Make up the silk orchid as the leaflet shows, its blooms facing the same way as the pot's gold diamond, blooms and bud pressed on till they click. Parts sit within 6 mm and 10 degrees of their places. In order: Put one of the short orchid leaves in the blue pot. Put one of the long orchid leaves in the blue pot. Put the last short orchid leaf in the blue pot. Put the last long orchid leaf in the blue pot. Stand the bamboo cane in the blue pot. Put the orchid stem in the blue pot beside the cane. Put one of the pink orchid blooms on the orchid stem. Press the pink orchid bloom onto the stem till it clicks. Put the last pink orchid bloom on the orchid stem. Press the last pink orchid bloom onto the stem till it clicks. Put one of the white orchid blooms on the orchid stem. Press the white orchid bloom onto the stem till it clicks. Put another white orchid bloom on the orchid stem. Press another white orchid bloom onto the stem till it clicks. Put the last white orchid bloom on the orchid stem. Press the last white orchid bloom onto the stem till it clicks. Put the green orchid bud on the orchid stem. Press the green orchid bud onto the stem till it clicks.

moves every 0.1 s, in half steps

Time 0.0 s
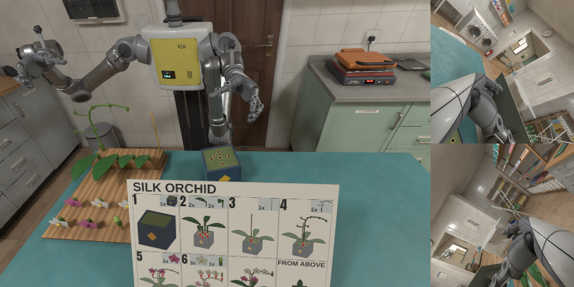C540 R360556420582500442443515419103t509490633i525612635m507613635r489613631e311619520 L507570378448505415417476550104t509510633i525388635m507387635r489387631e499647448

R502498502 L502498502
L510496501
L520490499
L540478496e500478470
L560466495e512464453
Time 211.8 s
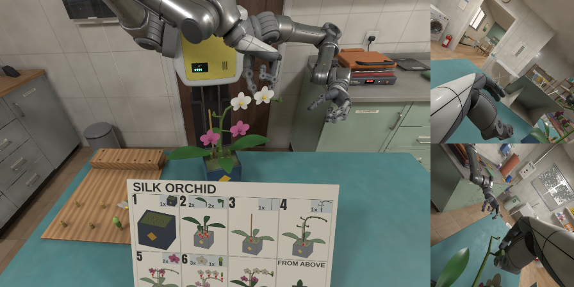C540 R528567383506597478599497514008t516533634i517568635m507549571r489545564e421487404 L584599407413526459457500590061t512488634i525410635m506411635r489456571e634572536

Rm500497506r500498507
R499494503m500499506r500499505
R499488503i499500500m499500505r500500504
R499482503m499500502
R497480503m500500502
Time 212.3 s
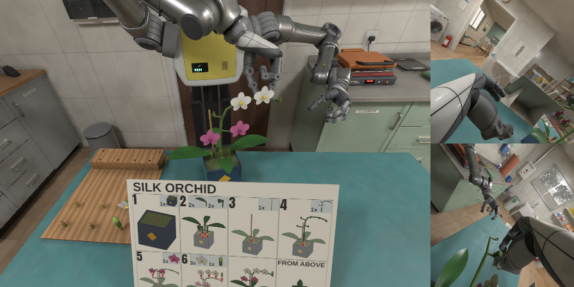C540 R528565383506597478599497514008t516533634i516568635m507547578r489544571e421486405 L584600407413526459457500590061t512488634i525410635m506411635r489456571e634572536

R497480503m500500502
R499482504
R501488504
hold
hold
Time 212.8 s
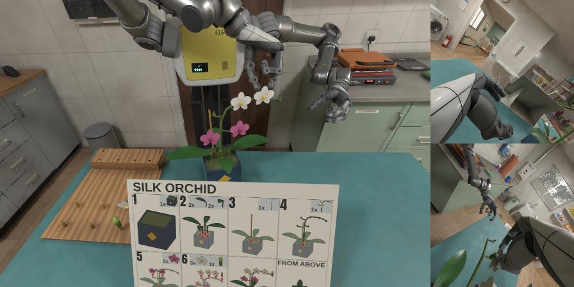C540 R528562383506597478599497514008t516533634i516568635m507547580r489544571e421485406 L584600407413526459457500590061t512488634i525410635m506411635r489456571e634572536

hold
Rt500502500i500498500
Rt501505500i501495500
Rt501505500
Rt501505500i501495500
Rt501504500i500495500
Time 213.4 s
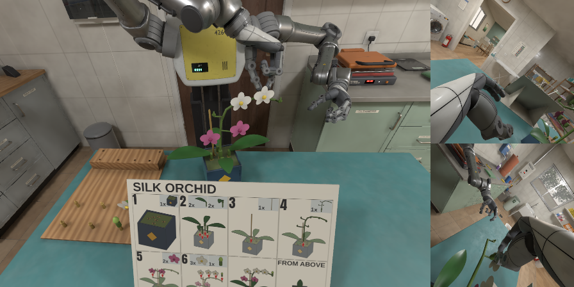C540 R528562383506597478599497514001t516538634i517563636m507547580r489544571e421485406 L584599407413526459457500590061t512488634i525410635m506411635r489456571e634572536

Rt501504500i500495500
Rt501504500i501495500
Rt501504500i501495500
Rt501504500
Rt500504499i500495499m500500499
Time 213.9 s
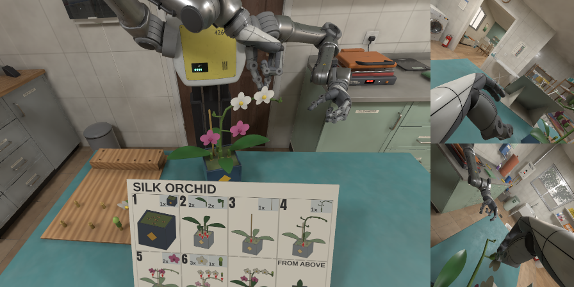C540 R528562383506597478599497514000t517543635i518557636m507547580r489544571e421485406 L584599407413526459457500590061t512488634i525410635m506411635r489456571e634572536

Rt501509497i501489496m500500497r500500498
R496500501t501505498i501493498m500500496r500500497
R496502501t500504499i500497499r500500497
R496504501t501504499i500501500
R496506501t501506499i500499500m500500501r500500501
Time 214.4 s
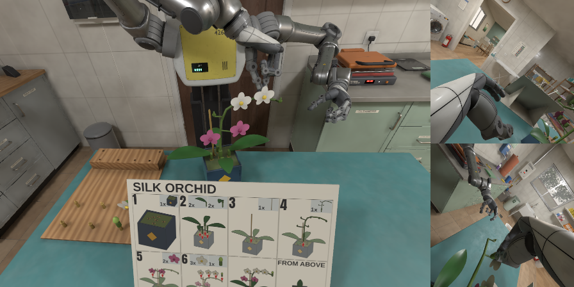C540 R528563383506597478599497514000t517542635i518555635m507547576r489544568e421485406 L584599407413526459457500590061t512488634i525410635m506411635r489456571e634572536

R497508503t501504499i500499500
R497508503t501507498i501496499
R496510501t503514495i503486495m500500498r500500498
R496512501t502517494i503483493m500500497r500500497
R496514501t501516495m500500497
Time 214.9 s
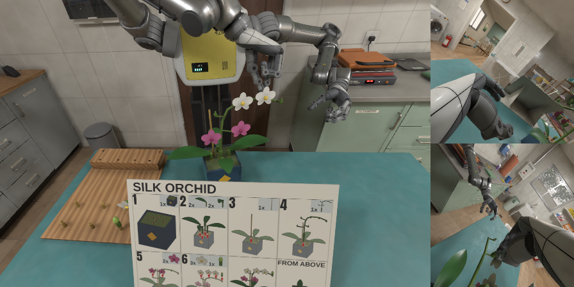C540 R528564383507597478599496514000t518546634i518557636m507547575r489544567e421485405 L584599408413526459457500590061t512488634i525410635m506411635r489456571e634572536

R494518502t502515495m500500497r500500497
R496498501500500500500t501515495i503482493m500500497r500501497
Rt501515494m500500497
R498502501t501515494m500500497r500501497
Rt501515494m500500497
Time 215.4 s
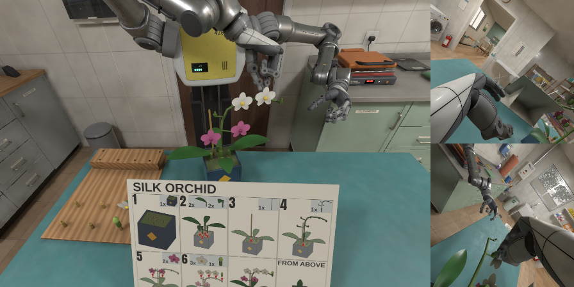C540 R528563383507597478599496514000t518546634i518556636m507547571r489545563e421485405 L584600407413526459457500590061t512488634i525410635m506411635r489456571e634573536

Rt501515494m500501497r500501498
Rt501515494r500501498
Rt501515494
R494496502t501511496i502486495m500500501r500500501
R492488502t499500498i500498498m500499506r500498505
R478484505501502502500t498490500i499511500m500500506r500500507
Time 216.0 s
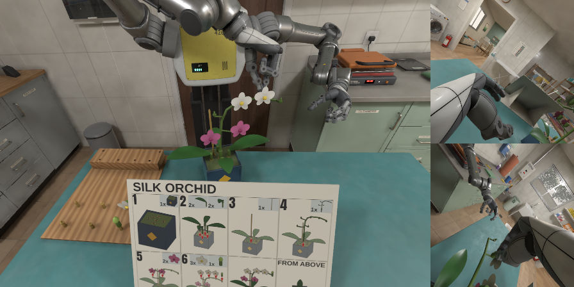C540 R528563383507597478599496514000t517544634i518555635m507548570r489545562e420485406 L584600407413526459457500590061t512488634i525410635m506411635r489456571e634572536

R459484509501504502500t498489500i498517501m500500507r500500507
R430488512500504500500m500500507r500499506
R405496511500504500500i499506499m500500502r500498504
R390508503502506499500m500500502
R386518496503506501500m500500501
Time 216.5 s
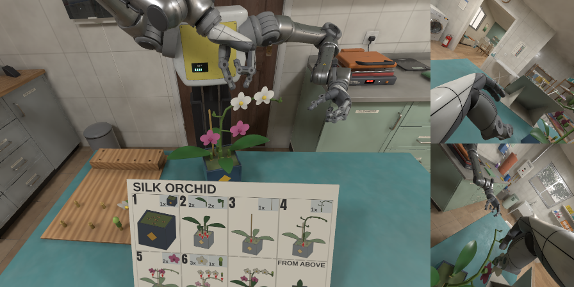C540 R509561385506597478599496510009t516533634i516569635m507548578r489543571e403484412 L584599408413526459457500590061t512488634i525410635m506411635r489456571e634572536

R388530491503506501500
R391538488
R392546484503504501500
R395550481503506503500
R400556477501506504500
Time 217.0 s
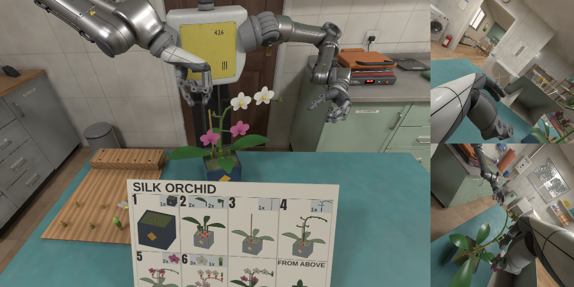C540 R481572381505598479600496505009t516533634i516569635m507548580r489543571e379494418 L584599407413526459457500590061t512488634i525410635m506411635r489456571e634572536

R406560473501506502500
R407564471
R411566469503504501500
R414570468503506501500
R418572467501506502500
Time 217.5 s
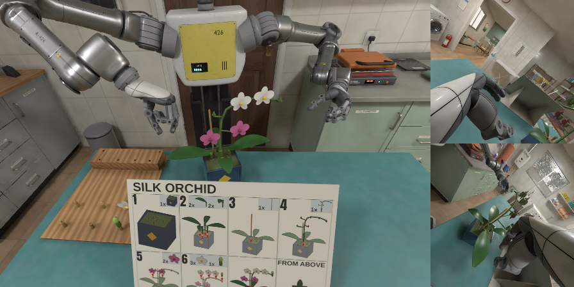C540 R458589373503598480600497501009t516533634i516569635m507548580r489543571e364509423 L584599407413526459457500590061t512488634i525410635m506411635r489456571e634572536

R420576466501506502500
R425578467501506502500
R427580467500506500500
R430584465500506500500
R433584467
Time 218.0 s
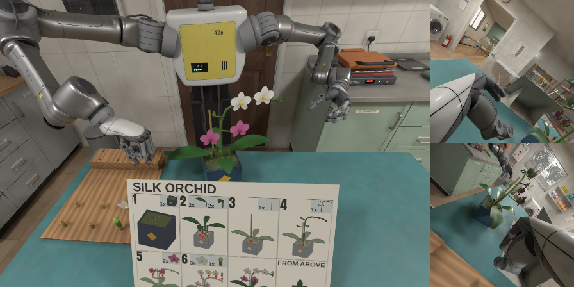C540 R438610364502598481600497496009t516533634i516569635m507548580r489543571e356524424 L584599407413526459457500590061t512488634i525410635m506411635r489456571e634572536

R435586468499506503500
R443580472499506503500
R455568477501506502500
R470550484
R482532491
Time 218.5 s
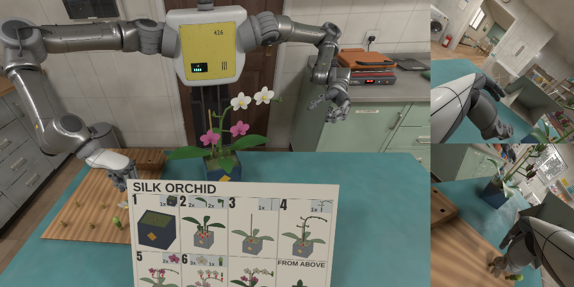C540 R424630356500598482600498492009t516533634i516569635m507548580r489543571e354537423 L584599407413526459457500590061t512488634i525410635m506411635r489456571e634572536

R491516499
hold
hold
R501498502
hold
hold
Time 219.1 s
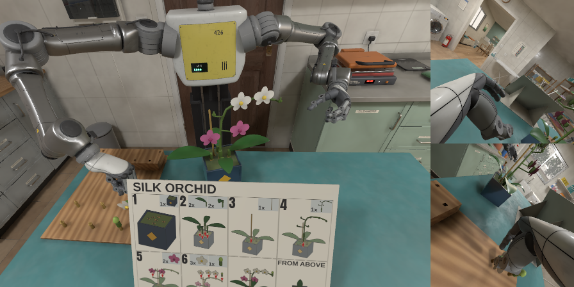C540 R423632356500598482600499491009t516533634i516569635m507548580r489543571e354539423 L584599407413526459457500590061t512488634i525410635m506411635r489456571e634572536

hold
R503498501
hold
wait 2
R503504497
R505510490
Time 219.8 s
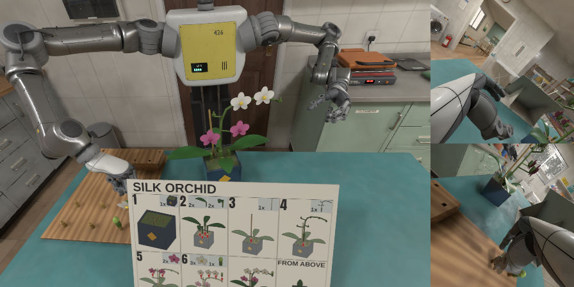C540 R424632355500598482600499491009t516533634i516569635m507548580r489543571e355539422 L584599407413526459457500590061t512488634i525410635m506411635r489456571e634572536

R503518484500502500500
R501522483
R500518485
R497512490
R499506496
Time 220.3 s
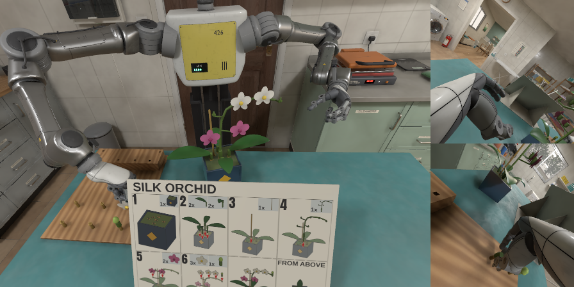C540 R424637351500598482600499491009t516533634i516569635m507548580r489543571e357543419 L584599407413526459457500590061t512488634i525410635m506411635r489456571e634572536

hold
hold
hold
hold
Rt501504500i500498501
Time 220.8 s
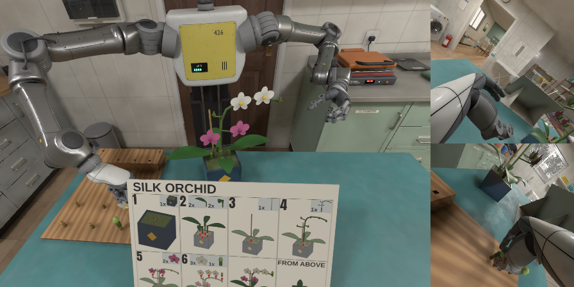C540 R425638351499598482600499491009t516533634i516569635m507548580r489543571e357543418 L584599407413526459457500590061t512488634i525410635m506411635r489456571e634572536

Rt501506500i500497501
Ri501496500
Rt500500499i501493500
Ri501493500
Ri500494500
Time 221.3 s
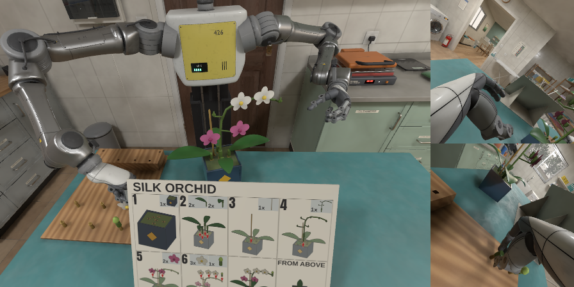C540 R425637351499598482600499491004t516534634i517562636m507548580r489543571e357543418 L584599407413526459457500590061t512488634i525410635m506411635r489456571e634572536

Ri501494499
R499498503t501506499i501494498
Rt501510498i501492497m500500496r500500497
Rt501510498
Rt501510498i501492497r500500497
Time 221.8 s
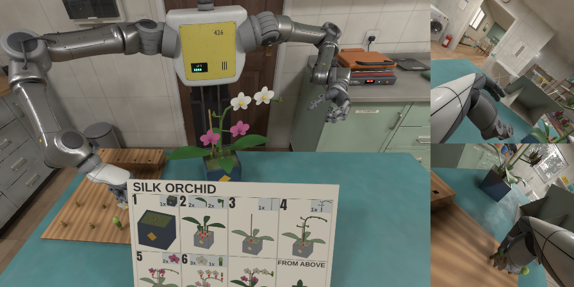C540 R424637351500598482600499491002t516535634i517560636m507548576r489543568e357543418 L584599407413526459457500590061t512488634i525410635m506411635r489456571e634572536

Rt501509498m500500497r500500497
Rt501509498i502491497m500500497r500500497
Rt501509497i502490497m500500497r500500497
Rt501510497m500500497r500501497
Rt501510497m500500497r500501497
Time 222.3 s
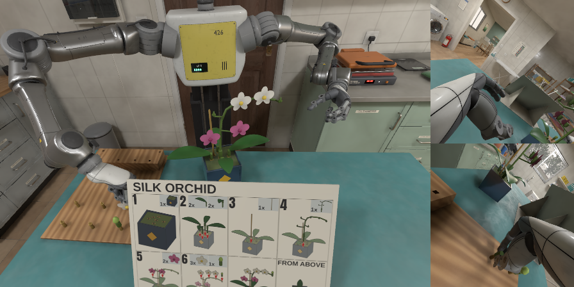C540 R424637351499598482600499491001t516536634i518560636m507548572r489544564e357543418 L584599407413526459457500590061t512488634i525410635m506411635r489456571e634572536

Rt501510497m500500497r500501497
R499492503t501510497i501489496m500500497
R499480503t501511497m500501497r500501498
R501468502t501511497
R501458504t501511497i502488496r500502499
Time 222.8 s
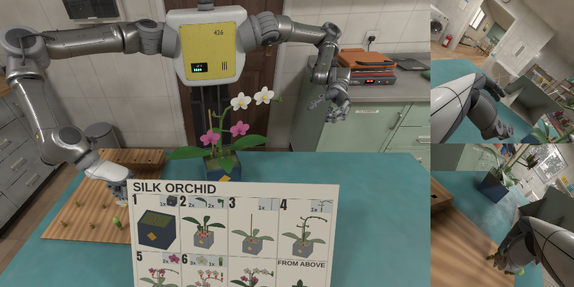C540 R425633351500598482600499491002t516536634i517560636m507549568r489545561e357541419 L584599407413526459457500590061t512488634i525410635m506411635r489456571e634572536

R507448508500498500500t501512497
R516438516t501512496
R528424523499496498500t501513496i502488495
R540412527499494498500t501513496i502487495
R554408531t501514495i502486494e512440505
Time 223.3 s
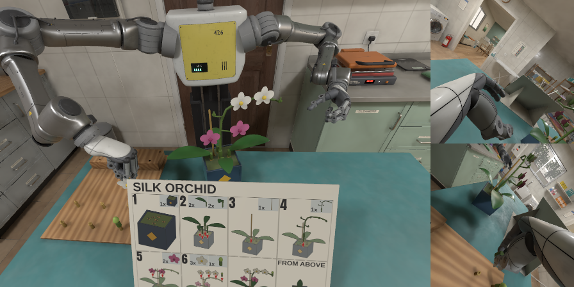C540 R432614356501598481600498494001t516536634i517559636m507549568r489547560e356530423 L584599407413526459457500590061t512488634i525410635m506411635r489456571e634572536

R562408529500496500500t501515496e517438501
R565412528500494500500t501515496e522446495
R571416526499494498500t501515496e525452492
R577420524499494498500t501515495
R581424525499494498500t501515495
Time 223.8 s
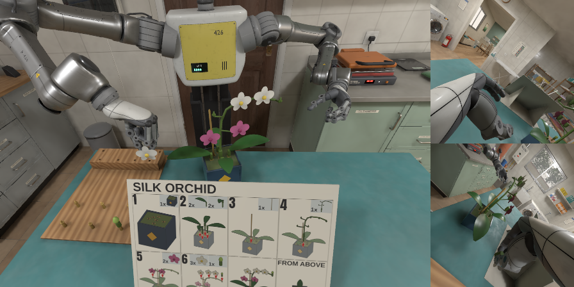C540 R450592362502598480600497498001t516536634i517559635m507549568r489547560e362515422 L584599407413526459457500590061t512488634i525410635m506411635r489456571e634572536

R585428523499494498500t501515495
R587434523499494498500t501514495
R589438524499494498500t501514495
R592442525497492499500t501514495
R594446525497492499500t501514496
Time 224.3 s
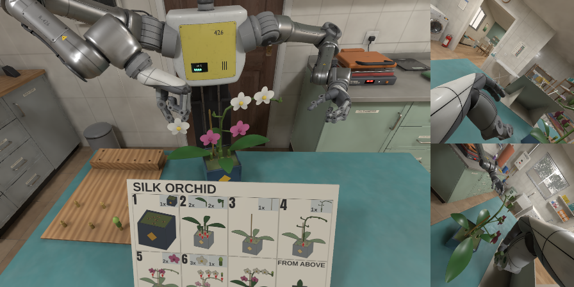C540 R474576368504598479600497504001t516536634i517559635m507549568r489547560e375503416 L584599407413526459457500590061t512488634i525410635m506411635r489456571e634572536

R594450527497492499500t501514496
R587456529499492496500t501514496
R573466532499492496500t501515495
R553476527499494496500t501515495i502486495
R530488522497496499500t501515495
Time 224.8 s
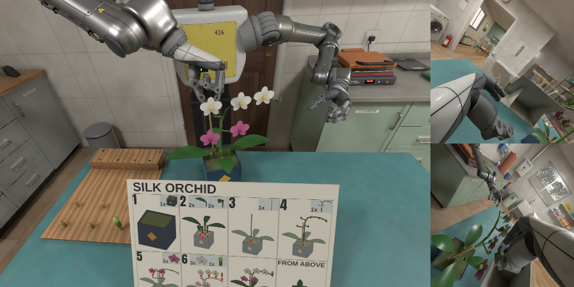C540 R494567374507597478599496510001t516536634i517560636m507549568r489547560e389495411 L584600407413526459457500590061t512488634i525410635m506411635r489456571e634572536

R513496515497496499500t501514495
R503498510t501514496
Rt501514496
Rt501514496
Rt501514496
Rt501514496
Rt501514496
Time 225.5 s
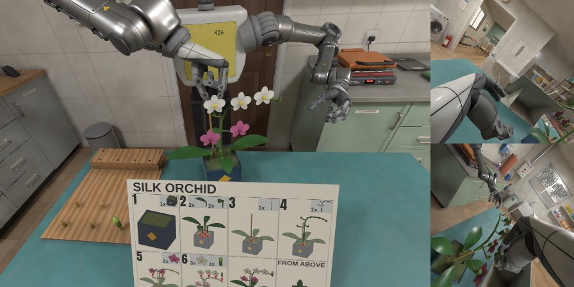C540 R495567375507597477599496512001t516536634i517560636m507549568r489547560e390494410 L584599407413526459457500590061t512488634i525410635m506411635r489456571e634572536

R495500504t501514495
Rt501514495
Rt501514495
R496498501t501514496
Rt501514496
Rt501514496
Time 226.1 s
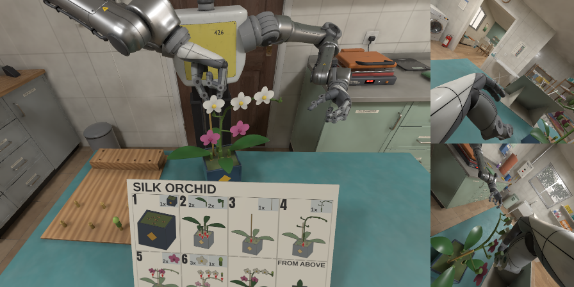C540 R495567376507597477599495512001t516536634i517560636m507549568r489547560e390494410 L584599407413526459457500590061t512488634i525410635m506411635r489456571e634572536

R497502505499498498500t501514496
R497504505499496498500t501514496
R497506505499496498500t501514496
R497506503499496498500t501514495
R497508505t501514495
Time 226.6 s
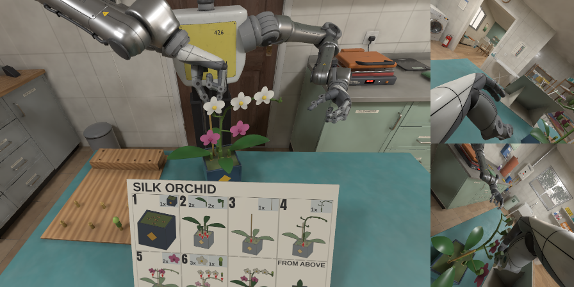C540 R495568376509597477599494514001t516536634i517560636m507549568r489547560e389496410 L584599407413526459457500590061t512488634i525410635m506411635r489456571e634572536

R497508503t501514495
R497506503t501514496
R497506503t501514496
R499506503t501514496
R499504503t501514496
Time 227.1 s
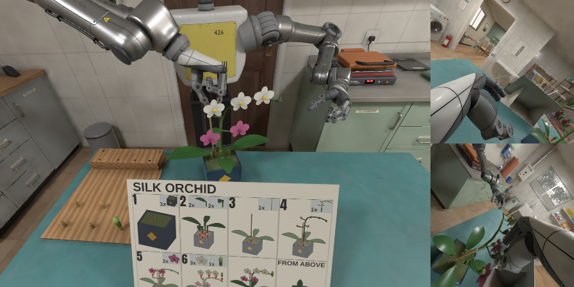C540 R495571376509597477599494515001t516536634i517560636m507549568r489547560e389497409 L584599407413526459457500590061t512488634i525410635m506411635r489456571e634572536

R497504503t501514495
R497506503t501515495
R496506501t501515495
R497506503t501514496
R497504503t501514496
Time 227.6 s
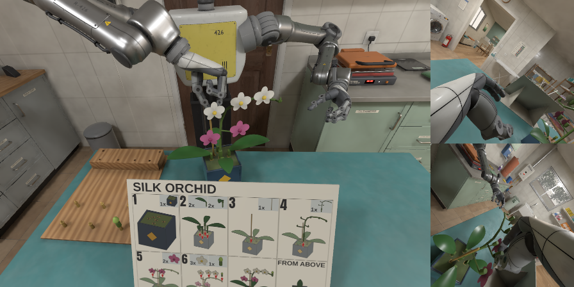C540 R495573376509597477599494515001t516537634i517560636m507549568r489547560e389498408 L584599407413526459457500590061t512488634i525410635m506411635r489456571e634572536

R497504503t501514496
Rt501514495
Rt500514495
Rt500514495
Rt500514496
Rt500511497i502489496
Rt500504499i501496499
Rt500500499i500501500
Rt500499500
Ri500501500
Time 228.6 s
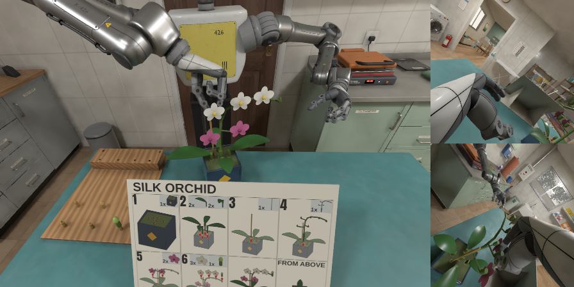C540 R495573376509597477599494515004t516534634i517561636m507549568r489547560e389498408 L584599407413526459457500590061t512488634i525410635m506411635r489456571e634572536

Rt500499500
Rt499498500i499503500
Rt499496499i499505499
Rt499497500
Ri500505500m500499505r500498505
Rt500501500m500499504
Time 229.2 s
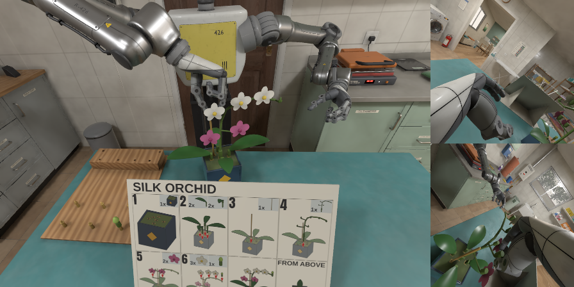C540 R495573376509597477599494515010t515531634i517567635m507548570r489545563e389498408 L584599407413526459457500590061t512488634i525410635m506411635r489456571e634572536

Rt500502500m500499508r500499506
R499496503m500500505r500499506
R499488503i499500500m500500505r500499505
R499478503r500499504
R497474503m500500502
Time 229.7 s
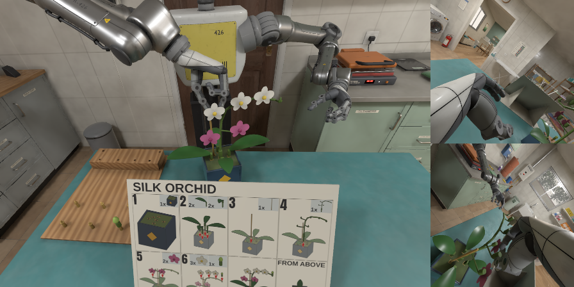C540 R495570376509597477599494515009t516532634i516569636m507547577r489544571e389498409 L584600407413526459457500590061t512488634i525410635m506411635r489456571e634572536

R495478504m500500502
R495486504m500500502
R496494501m500500502
hold
hold
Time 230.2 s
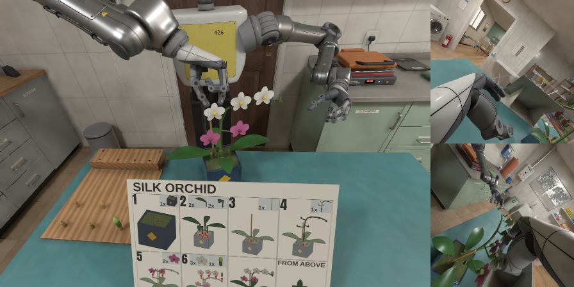C540 R495568376509597477599494515009t516532634i516569636m507547580r489544571e388497410 L584600407413526459457500590061t512488634i525410635m506411635r489456571e634572536

Ri500497500
Rt501503501i501494500
Ri501494500
Rt501504501i501493500
Rt501505500i501494500
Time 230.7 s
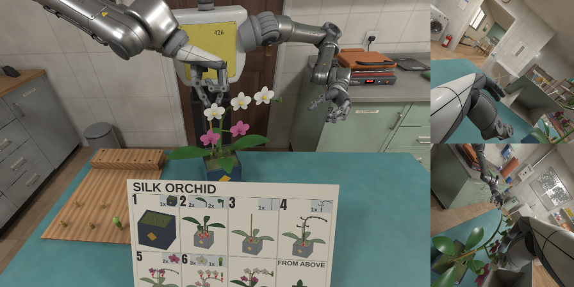C540 R495568376509597477599494515002t516536635i517561636m507547580r489544571e388497410 L584599407413526459457500590061t512488634i525410635m506411635r489456571e634572536

Rt501506500i501494500
Rt501506499i500495499
Rt501506500i500496499
Rt501505500
Rt500503500i500499500
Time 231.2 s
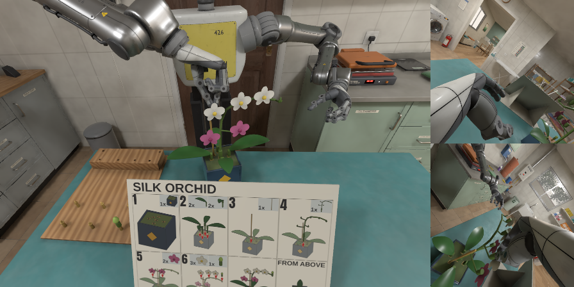C540 R495568376509597477599494515000t517543635i518557636m507547580r489544571e388497410 L584599407413526459457500590061t512488634i525410635m506411635r489456571e634572536

Rt500505498i501493498r500500499
R497500503i501493498m500500497r500500497
R496502501i501494498
R498506501t501505498m500500496r500500497
R498508501m500500497r500501497
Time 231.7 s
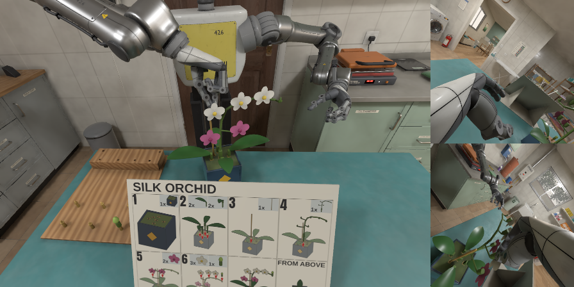C540 R495569376509597477599494515000t517542635i518554635m507547576r489544568e388497410 L584599407413526459457500590061t512488634i525410635m506411635r489456571e634572536

R499508503t501505499i500499500m500500499r500500499
R497508503t501507499i500498500m500500502r500500501
R497510503t501510498i501495498m500500502
R497514503t502518494i503485494m500500498r500501499
R499516503t502517494r500500497
